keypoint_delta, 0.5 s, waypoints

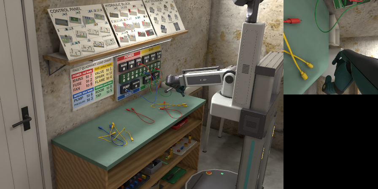R 367 929 2357, 68 73 -3, 7 -3 100, 20, tips 16 21 105, 17 76 105, 6 36 87, -9 32 78, -18 32 70. Base. Camera 1027, 1 37 93, 100 -2 0

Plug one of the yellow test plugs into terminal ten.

R507535470530468508524472499t500500500i500500500m500501501r500500499l500501500 B500500500
